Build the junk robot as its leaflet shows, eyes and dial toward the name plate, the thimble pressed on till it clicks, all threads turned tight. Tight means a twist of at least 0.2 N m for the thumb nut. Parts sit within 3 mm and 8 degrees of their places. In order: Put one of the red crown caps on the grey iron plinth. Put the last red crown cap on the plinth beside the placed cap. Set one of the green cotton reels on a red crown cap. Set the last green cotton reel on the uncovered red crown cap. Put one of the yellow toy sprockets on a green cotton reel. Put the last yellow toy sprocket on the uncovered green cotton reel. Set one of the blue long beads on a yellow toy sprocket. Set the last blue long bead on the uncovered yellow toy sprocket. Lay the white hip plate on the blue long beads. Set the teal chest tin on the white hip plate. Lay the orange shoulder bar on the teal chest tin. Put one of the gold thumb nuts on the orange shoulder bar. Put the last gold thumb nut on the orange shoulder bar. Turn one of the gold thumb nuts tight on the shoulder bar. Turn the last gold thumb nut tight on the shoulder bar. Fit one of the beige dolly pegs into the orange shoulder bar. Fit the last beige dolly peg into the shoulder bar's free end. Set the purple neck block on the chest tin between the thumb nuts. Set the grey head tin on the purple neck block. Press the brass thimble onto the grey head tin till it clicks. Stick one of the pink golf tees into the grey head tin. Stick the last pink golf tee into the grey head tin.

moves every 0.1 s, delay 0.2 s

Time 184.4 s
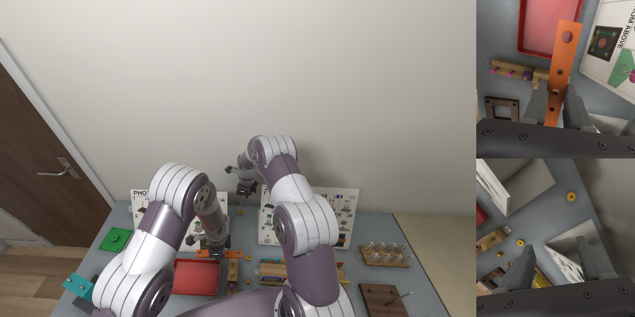C544 R511684379500600500538500592061e523577333 L486697326500600500501500600025e477574305 E483543

L460479486500475500500
L452485485500471500500
R499499499 L450491485499469501500
L450495485499468501500
L450496485499468501500
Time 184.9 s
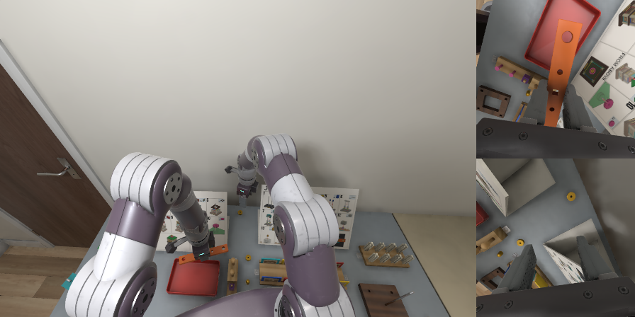C544 R511684379500600500538500592061e523577333 L470687322501600501467500595025e465564301 E483543

L449497485500468501500
L449498484500468501500
L449498484500468501500
L450498485500468501500
L450498485499468501500
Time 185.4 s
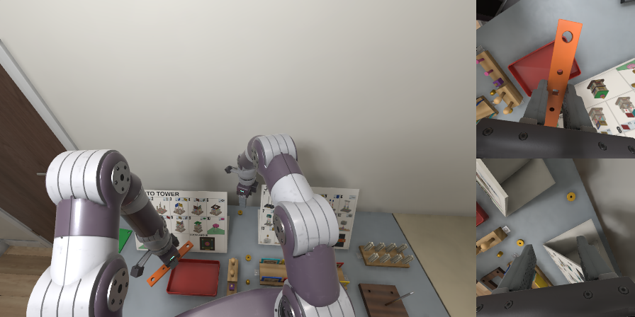C544 R511684379500600500538500592061e523577333 L443685314501600500420501560025e444560299 E483543

L449498485499468500500
L449498485500468500500
L449498485500468501500
L449498485500468501500
L450498485499468501500
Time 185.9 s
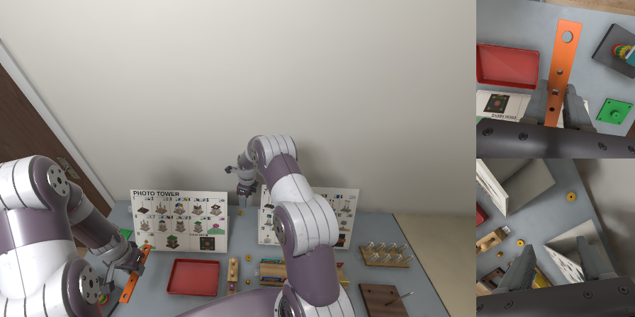C544 R511684379500600500538500592061e523577333 L416684306501600500400501504025e423559291 E483543

L449498486499468501500
L449498486499468501500
L449498485500468501500
L449498485500468501500
L449498486499468501500
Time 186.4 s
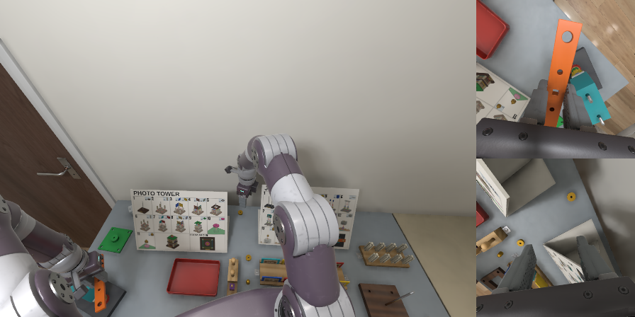C544 R511684379500600500538500592061e524577333 L388683298501600500415501447025e406561281 E483543

L451498486499469501500
L460498489499475501500
L472498491500482501500
L485499495500490501500
hold
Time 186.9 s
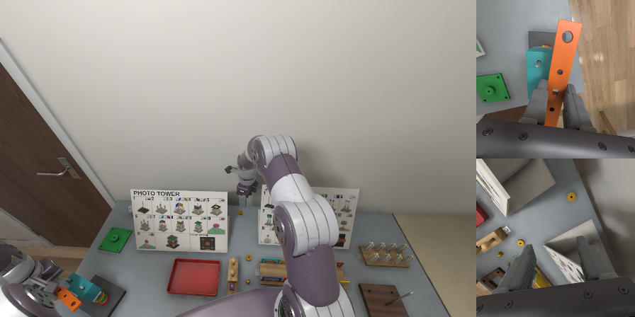C544 R511684380500600500538500592061e524577333 L363683291502600500457501410025e395567272 E483543

hold
hold
hold
hold
L502499500
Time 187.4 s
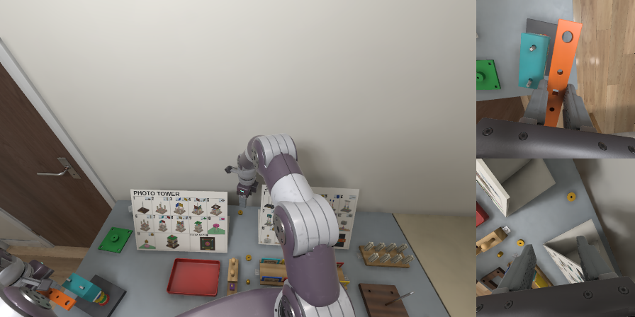C544 R511684379500600500538500592061e524577333 L359683289501600500465500406025e393568271 E483543

hold
hold
L502498499
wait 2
L506500504
L510500509
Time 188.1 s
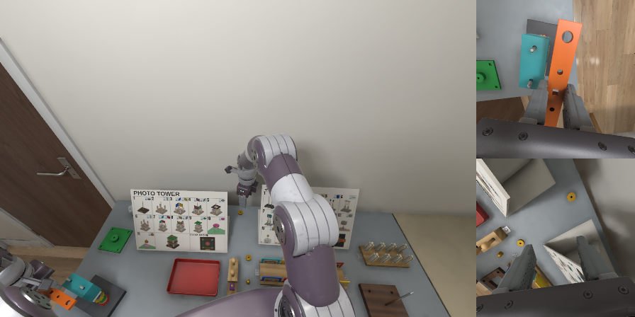C544 R511684379500600500538500592061e524577333 L359683290501600500465500406025e393568271 E483543

L514500514500499501500
L516501516
L515503515500499500500
L512506511
L507507505
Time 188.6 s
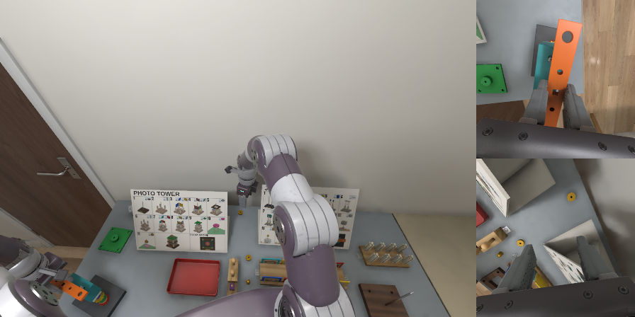C544 R511684379500600500538500592061e524577333 L365684296500600500466500406025e396567275 E483543

L503505502
L501502500
hold
hold
L501498498
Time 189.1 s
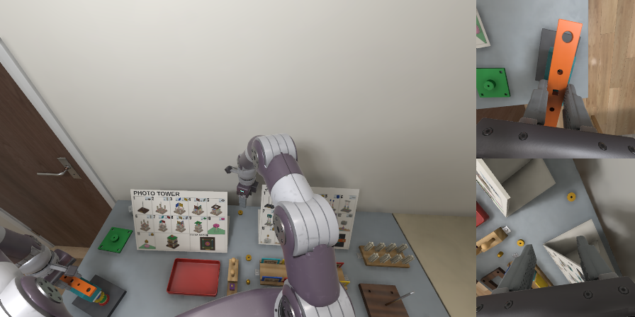C544 R511684379500600500538500592061e524577333 L367687299501600500466500406025e396570279 E483543

L500498498
L500498498
hold
L501499499
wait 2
L500501500
L500504500
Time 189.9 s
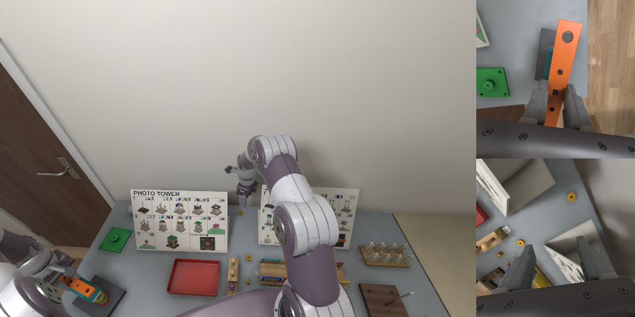C544 R511684379500600500538500592061e524577333 L367687298501600500466500406025e396569278 E483543

L500505500
L501504499
L501502499
hold
hold
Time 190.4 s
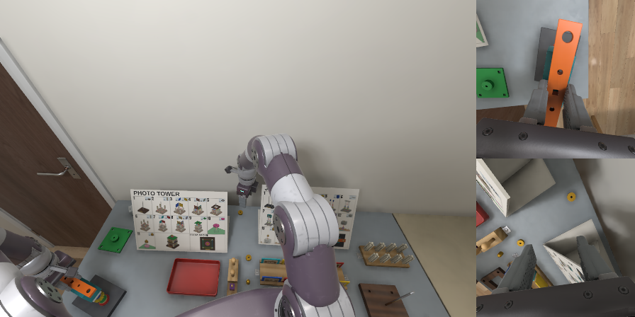C544 R511684379500600500538500592061e524577333 L367689299501600500466500406025e395571279 E483543

L502502499
L503505499
L503506499
L502504499
L501503499
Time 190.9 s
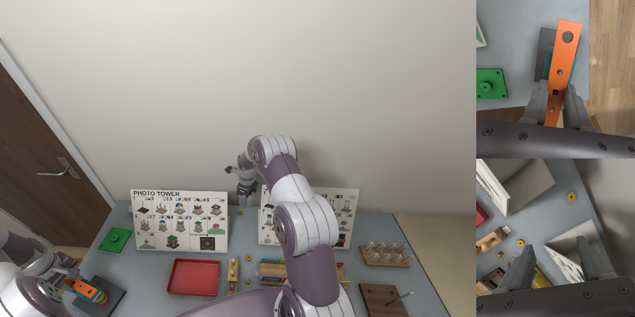C544 R511684379500600500538500592061e524577333 L367691298500600500466500406025e394572279 E483543

L500501500
L499501500
L498502500
L500503500
L502502499
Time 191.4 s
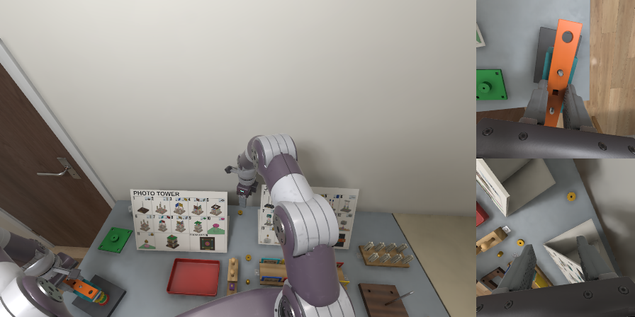C544 R511684380500600500538500592061e523577333 L366692299500600500466500406025e393574280 E483543

L502501499
hold
hold
L501499499500500500514
hold
hold
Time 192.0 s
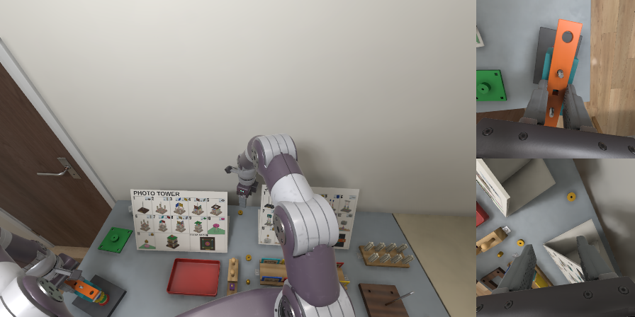C544 R511684379500600500538500592061e524577333 L366694299500600500466500406025e393575280 E483543

hold
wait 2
L502492499500500500506
L503483500
L511474502500499500500
L521470505500498500500
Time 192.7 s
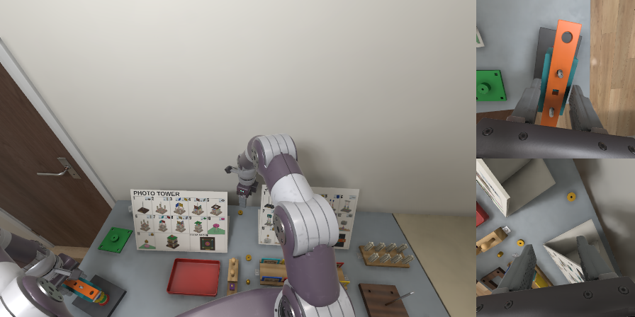C544 R511684379500600500538500592061e524577333 L367693298500600500466500406045e394574280 E483543

L535478508500497500500
L547491512500496500500
L552500513500495500500
L552503513500495500500
L553504513500495499500
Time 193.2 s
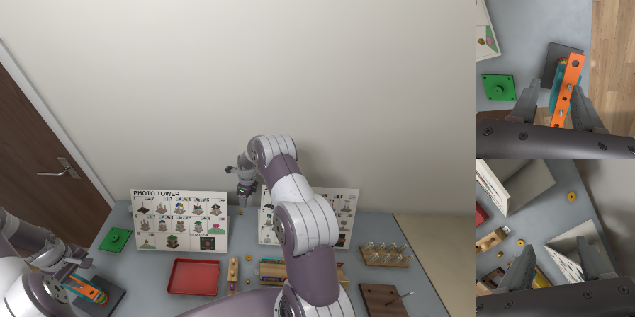C544 R511684380500600500538500592061e524577333 L381682303500600500470500404045e404563281 E483543

L553504513500495499500
L552505513500495500500
L552505512500495500500
L553505513501495499500
L553505513501495499500
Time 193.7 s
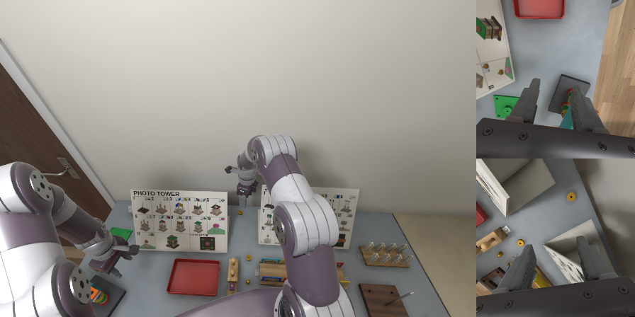C544 R511684379500600500538500592061e524577333 L408685310499600499480499402045e420561292 E483543

L552505513500495499500
L552505513500495499500
L552506513501495500500
L552506513501495500500
L552505514500496499500
